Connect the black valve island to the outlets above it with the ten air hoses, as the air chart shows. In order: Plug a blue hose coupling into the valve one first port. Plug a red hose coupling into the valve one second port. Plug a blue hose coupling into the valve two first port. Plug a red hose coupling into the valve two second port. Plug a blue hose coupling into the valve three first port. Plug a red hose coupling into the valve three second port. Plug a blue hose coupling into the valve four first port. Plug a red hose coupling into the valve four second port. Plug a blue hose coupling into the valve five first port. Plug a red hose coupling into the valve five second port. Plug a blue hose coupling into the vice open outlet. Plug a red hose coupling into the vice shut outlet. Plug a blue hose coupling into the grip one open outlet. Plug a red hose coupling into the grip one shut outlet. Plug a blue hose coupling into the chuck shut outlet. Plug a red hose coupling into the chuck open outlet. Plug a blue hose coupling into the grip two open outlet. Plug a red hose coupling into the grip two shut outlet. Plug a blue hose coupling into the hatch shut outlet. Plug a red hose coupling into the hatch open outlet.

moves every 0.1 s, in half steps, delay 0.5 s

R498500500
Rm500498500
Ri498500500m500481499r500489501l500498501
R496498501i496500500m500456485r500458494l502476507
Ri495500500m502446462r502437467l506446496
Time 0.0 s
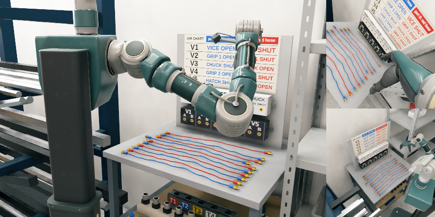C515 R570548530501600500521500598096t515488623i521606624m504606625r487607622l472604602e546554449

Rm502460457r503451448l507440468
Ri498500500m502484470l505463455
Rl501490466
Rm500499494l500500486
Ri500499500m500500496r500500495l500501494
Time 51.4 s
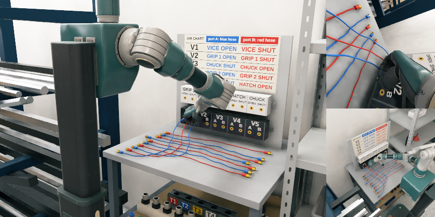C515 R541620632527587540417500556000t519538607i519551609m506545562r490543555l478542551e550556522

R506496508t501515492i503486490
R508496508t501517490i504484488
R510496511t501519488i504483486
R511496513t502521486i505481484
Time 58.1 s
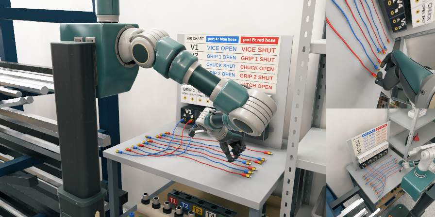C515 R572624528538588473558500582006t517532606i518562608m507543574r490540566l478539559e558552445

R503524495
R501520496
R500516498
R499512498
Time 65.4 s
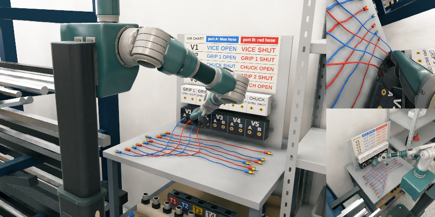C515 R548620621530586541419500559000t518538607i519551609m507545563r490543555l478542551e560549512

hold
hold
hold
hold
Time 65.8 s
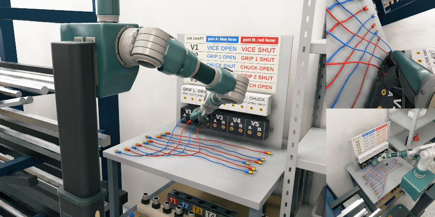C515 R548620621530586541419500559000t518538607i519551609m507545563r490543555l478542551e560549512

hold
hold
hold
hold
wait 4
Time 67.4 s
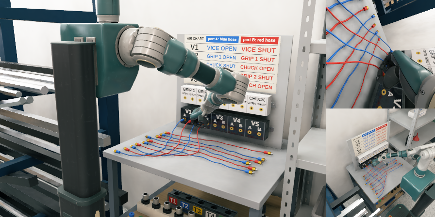C515 R548620621530586541419500559000t518538607i519551609m507545563r490543555l478542551e560549512

R502498507
R500498506
R502498507t501514492i503487491
R506498508t501516490i503485489
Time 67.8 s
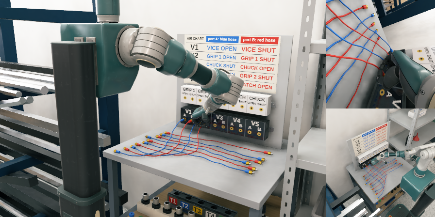C515 R550620625526588540416500555000t518538607i519551609m507545563r490543555l478542551e556551517

R508496508t501518488i504483487
R508496510t502520486i505482484
R509496513t502522485i505480483
R509496515t502524483i505479482
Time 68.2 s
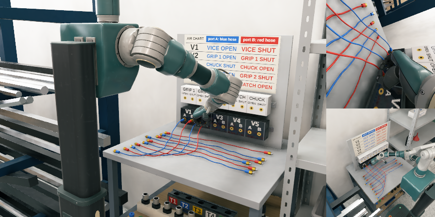C515 R551620626526588540416500555000t519538607i519551609m507545563r490543555l478542551e555551519

R513494514503502497500
R515492514505502497500
R513492514505500497500
R509494513
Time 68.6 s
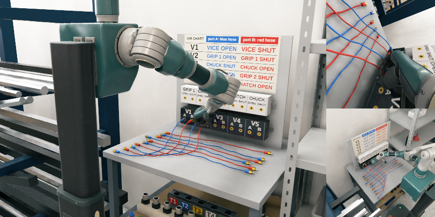C515 R552620627526588540416500555000t519538607i519551608m507545563r490543555l478542551e554551520

hold
hold
hold
R508496508t502521485i505481484m500500501r500500501
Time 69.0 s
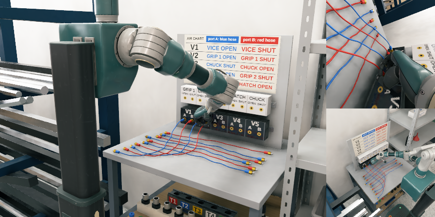C515 R553620628527587541416500555000t519539606i519551608m507545563r490543555l478542551e553552521

R507496504t500511493i502492493m500499505r500498504l501498504
R504496501t499498499i499506499r500497508l501498506
R502496499t499493500i499511500m499499506r500498505
R499494498t499492501i499511500
R495494495t498492502i499509502r500500502l500500502
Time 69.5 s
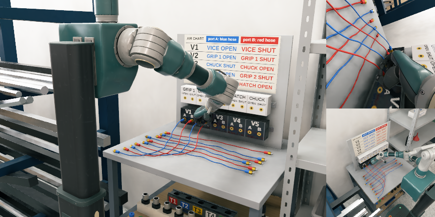C515 R553620628527587541416500554000t519539606i519551608m507545563r490543555l478542551e553552521

R491496494t499497501i499504501m500500502e507492498
R492496492t499500500i500499500m500500502r500500502l500500502
R492482482t500501500i500498500m500500502r500500502
R492472467500502500500t500501500m500500502
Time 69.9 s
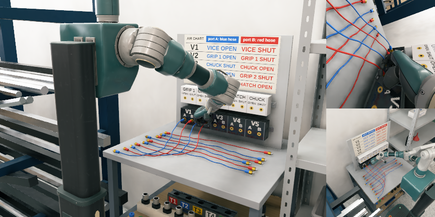C515 R553620628527587542416500555000t519538605i519556606m507544568r490541562l479540556e554552520

R497466448500510500500m500500502l500499501
R501466432500520500500r500500501
R504472427500528502500l501499501
R504478429499534504500
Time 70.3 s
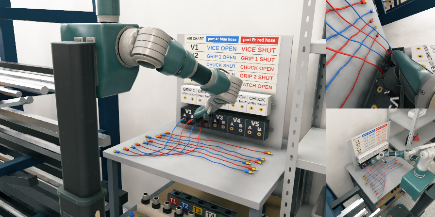C515 R553619627528586542416500555008t517531607i518564608m506544571r490540564l478540558e556550519

R505486433499536504500
R506490436500536502500
R510492438498536500500
R513492439498538500500
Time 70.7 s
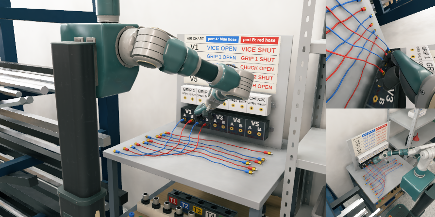C515 R553613617531586540421501561006t517532607i518563608m506543574r490540566l478539559e564544507

R513494441500538500500
R512494443500536500500
R512496443500536500500
R514498444500536500500
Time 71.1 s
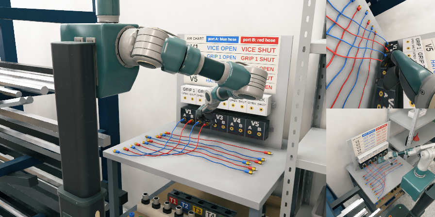C515 R555610601539587530439499580006t517532607i518563608m506543574r490540566l479539560e569542492

R514500444500536500500
R514500444498536500500
R514502444498536501500
R514504444500536502500
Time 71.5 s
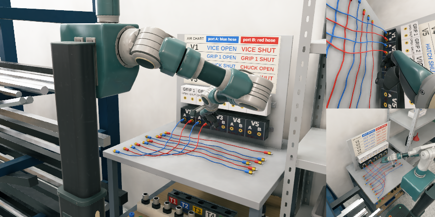C515 R559608588545587518464499593006t517532607i518563608m506543574r490540566l479539560e568547480

R515504442498536500500
R515506442498536500500e498494475
R517508440498536500500
R518510438498536500500
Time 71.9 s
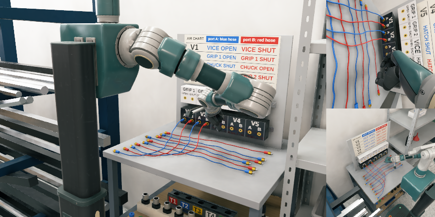C515 R563608575548587506491499600006t517532607i518563608m506543574r490540566l479539560e567549471

R518514437500538500500
R520518437500538500500
R523528436498536500500
R525536436498532500500
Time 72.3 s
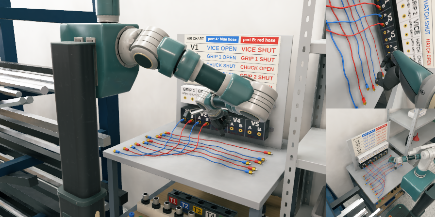C515 R567609562547588492518499598006t517532607i518563608m506543574r490540566l479539560e566549465

R520546447498520500500
R516550461
R508532477
R500510492500500500500
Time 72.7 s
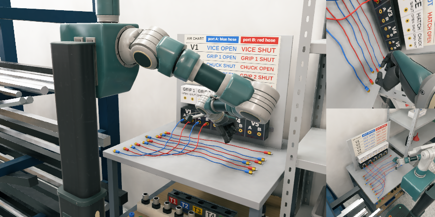C515 R571613548542589480544499590006t517532607i518563608m506543574r490540566l479539560e565549459

hold
hold
R498498501
hold
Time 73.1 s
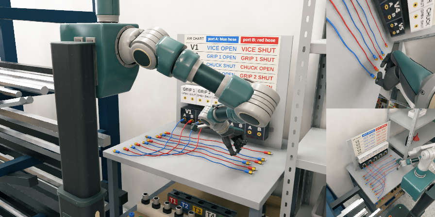C515 R576622536538588473558500582006t517532607i518563608m506543574r490540566l479539560e563549454

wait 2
R510518492
R522536485500498500500
R523540483
R520536487
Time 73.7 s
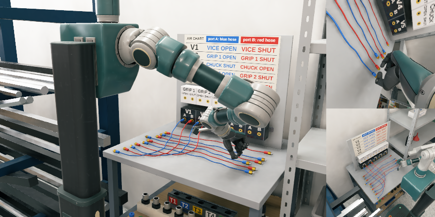C515 R577624535538588473558500581006t517532607i518563608m506543574r490540566l479539560e563549453

R511532490e500502500
R506526493500498498500
R503518497
R499516498
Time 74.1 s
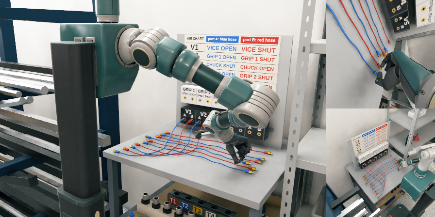C515 R580629533538588473557500582006t517532607i518563608m506543574r490540566l479539560e562550453

R499512498
R498508500
hold
R498504500
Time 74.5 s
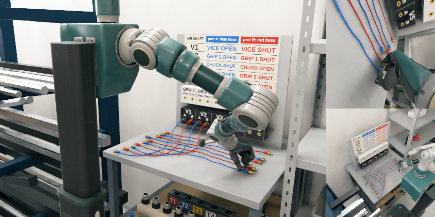C515 R583635532539588473557500582006t517532607i518563608m506543574r490540566l479539560e562551453

hold
Ri500500501
Rt500502500i500498501
Rt500505500i500496501
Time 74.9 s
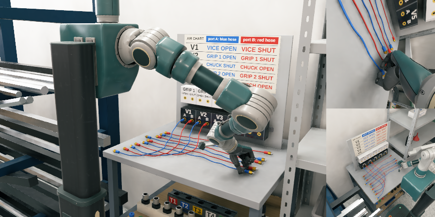C515 R584637532539588474557499582006t517532607i518562607m506543574r490540566l479539560e561552453

R497502497i500496501
Ri500495500
Ri500495500
Rt500501500i500498500
Rt500498500
Rt501502498i501496498m500500499r500500499l500501498
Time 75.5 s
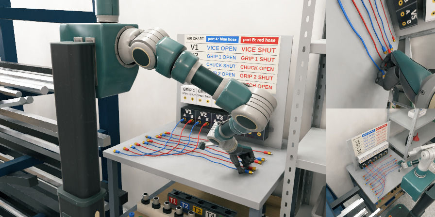C515 R584637532539588474557499582003t517534606i518561608m506543574r490540566l479539560e561552453

Rt501507496i501492496m500500497r500500497l500500497
R496502499t501510495i502490495
Rm500500497r500500497l501500497
Rm500500497r500500497
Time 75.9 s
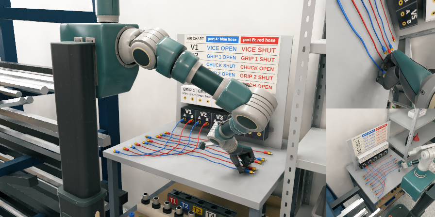C515 R584637532539588474557499582000t517537606i519556607m506543574r490540566l479539560e561552453

Ri501492496m500500497r500500497l501501498
Rt500508495m500500497r500500497l500500498
Ri501491496m500500497l500500498
Rm500500497r500501497l500500498
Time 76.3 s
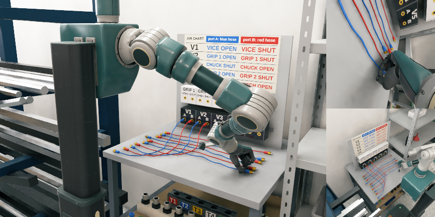C515 R584638532539588474557500582000t518539605i519553606m506543571r490540564l479539558e561552453

Rt500509495m500500497l500501498
Rm500501498r500501498
Rr500501498l500501499
R496502499t500511494i500490495m500501499l500501499
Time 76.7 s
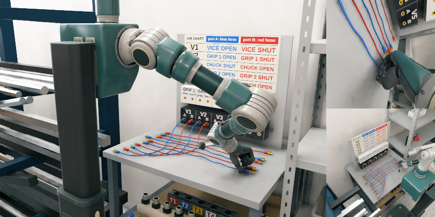C515 R584638532539588474557500582000t518539605i519553606m506543567r490540560l479540555e561552453

R498492501t501518489i501485490m500501500r499502499
R500476506t502521486i503482487
R510460519500492500500t502519488i504484489m500500499
R514454533500482500500t502514491i503487492m500501498r500501498l500501499
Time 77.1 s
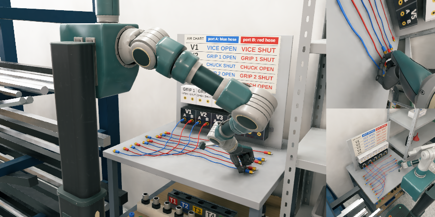C515 R584637532539588474557499582000t519539605i522552606m506544564r490541557l479540552e562552453

R519454548500474498500t501510494i502490495
R518458558500468498500t501511494r500500499
R515462562502464500500m500500501
R509468562502464500500t501514492i503488492m500499501r500500501
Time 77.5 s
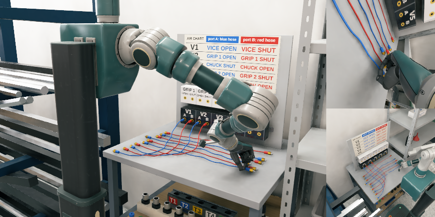C515 R584634533539588474556500583000t518539606i519552607m506545563r490543556l478541551e562551453

R501472562500464498500t501517490i503486490
R495476561500464498500t502519488i504484488e511488528
R489478561502464499500t502520486i504482486e511486528
R485480558502464499500t503522483i505480484
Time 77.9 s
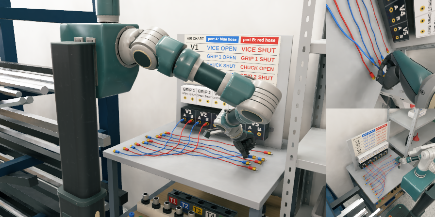C515 R589625544544588482538500593000t518539607i519552608m506546561r490543555l478542550e564547454

R477484556500464500500t503523482i505479483
R475486556500466500500t503523483
R472488555502466499500t503522484i505480485
R468490552502464499500i505480484
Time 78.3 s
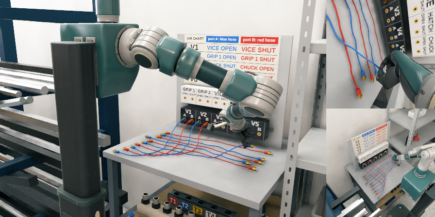C515 R589619558548588495511499599000t518539607i519552608m506545562r490543556l478542550e567545459

R462492550500464500500
R462492550500464500500t502518488i504483488
R460496550500464498500t501515490i503486490m500501499r500500499
R456498551502464499500t501514491i503487491
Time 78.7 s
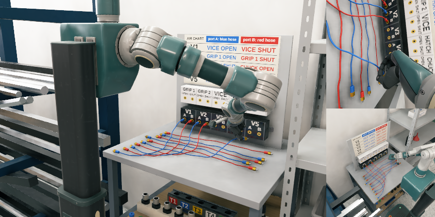C515 R585616571548587508484499599000t518540607i519552608m506545562r490543556l478542550e569543467

R454500550500464500500t501512493i503489493
R456500551500466498500t501513492i503488492m500500501
R456502553500466498500m500499501e497478569
R452506552500466498500e488512557
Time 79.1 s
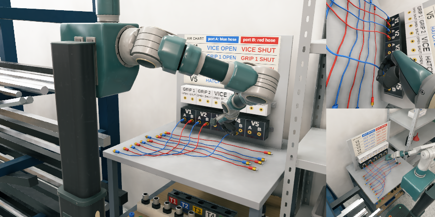C515 R578615583545587521458499591000t518539607i519552608m506545562r490543556l478542550e571539476

R450508557500468498500t501512492i503489492
R449512563500472500500t501513492i503488492r500500501
R462514560500482500500t501516490i503486490
R478512552t502518488i504484488
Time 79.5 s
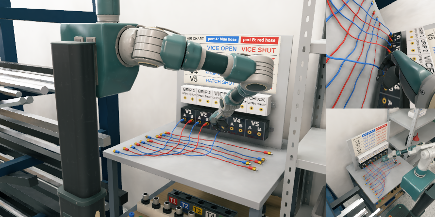C515 R568616595538586533435500576000t518539607i519552608m506546562r490543555l478542550e572533489

R492506533
R495502511t501514491i503487491r500500499
Rt501512492i503489492
hold
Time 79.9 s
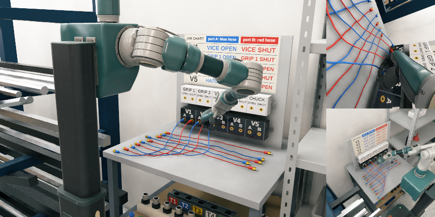C515 R558618609530586540420500560000t518539607i519552608m506545562r490543556l478542550e568539501

hold
hold
R507498512498496500500
R515498520498496501500t501512493
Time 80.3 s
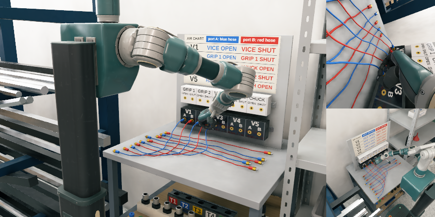C515 R557620615530586541419500559000t518539607i519552608m506545562r490543556l478542550e564543508

R512498519
R502500509
R499498506
R503498505
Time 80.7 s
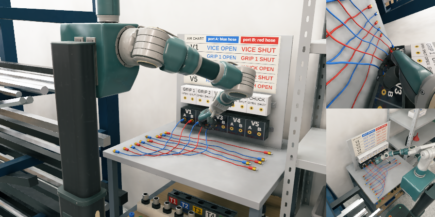C515 R557620615530586541419500559000t518539607i519552608m506545562r490543555l478542550e564543508

R503498505
R502498507
R502498507
R504496507t501513492i503488492
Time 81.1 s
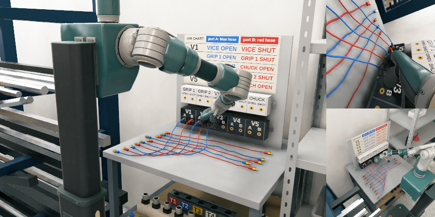C515 R560620618528587541418500558000t518539607i519552608m506545562r490543555l478542550e562545511

R506496510t501516490i503486490l500500501
R508496510t502518488i504484488
R509496513500500498500t502520486i504482486
R509496513t503522485i505480485
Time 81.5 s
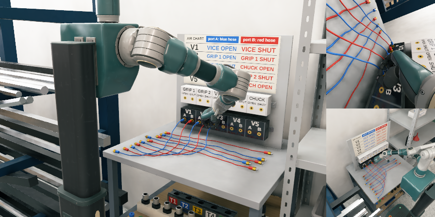C515 R561620619528587540418500558000t518539607i519552608m506545562r490543555l478542550e561546513

R511494515t503524483i505479483
R511494515
R513494516
R509496513502500499500
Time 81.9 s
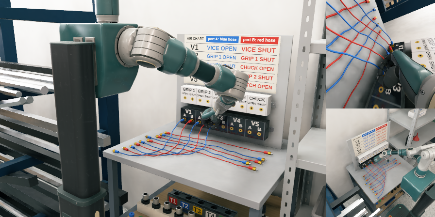C515 R562620620528587540418500557000t519539607i519552608m506545562r490543555l478542551e560547514

hold
hold
hold
R509494506t502521485i504481485m500500501r500500501l501499501
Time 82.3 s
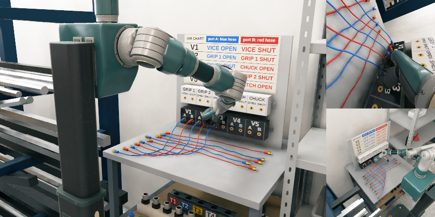C515 R562620621528587540418500557000t519540606i519552608m506545562r490543555l478542551e559547516

R505494503t500510493i502492493m500500504r500499502l500500502e504490499
R504496501t499497499i499505499m500499510r500498506l501497505
R500494498t499493500i499510500r500498509l501497506
R497494495t499491501i499510501m500500503l501498506
R495494495t499492502i499509502m500500502r500499505
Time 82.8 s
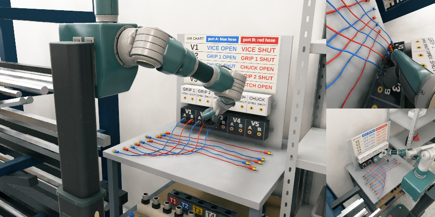C515 R562620621528587541418500557000t519540606i519552608m506545562r490543555l478542551e559548516

R493496494t499497501i499504501m500500502r500500502
R492494492t500501500i500499500m500500503
R490484483
R491472471500502500500
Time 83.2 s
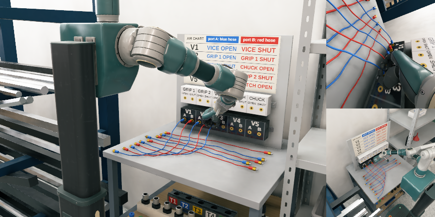C515 R563620621528587541418500557000t519537605i519556606m506544571r490541561l478539556e560546515

R495466455500512500500
R500466444500522500500
R501474447500526502500
R502480453500526502500
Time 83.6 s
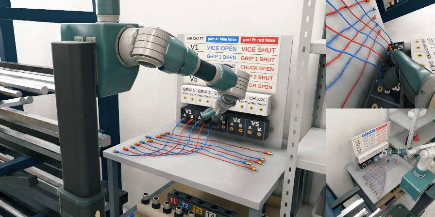C515 R562619620529586541418500557008t517531607i518564608m506544573r490540566l479539559e561545513

R501486457500526502500
R499490454500526502500e512502453
R502492453500528502500
R507492450500532502500
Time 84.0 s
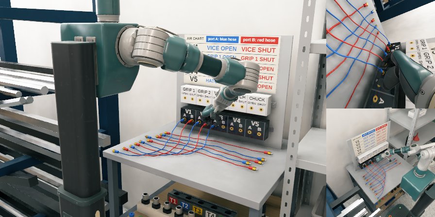C515 R562613611533586539423500564006t518532606i518562608m506544574r490540566l479539559e568537504

R509490451500534502500
R510494451498536500500
R512496453498536500500
R510496453500534500500
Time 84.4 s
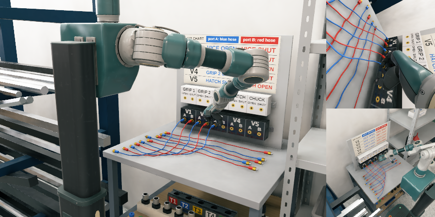C515 R563610601538587532437499578006t518532606i518562608m506544574r490540566l479539559e572530496

R512498453500534500500
R512500452500536500500
R512500452500536500500
R512500452498534500500
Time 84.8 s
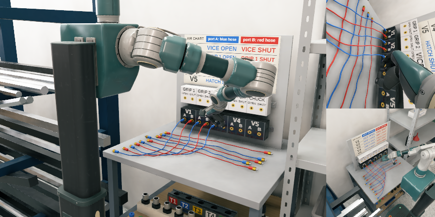C515 R566608590544587521459499591006t518532606i518562608m506544574r490540566l479539559e572537483

R512502453498534500500
R514506452500536500500e497502481
R514508452500536500500e498500483
R515510450498534500500
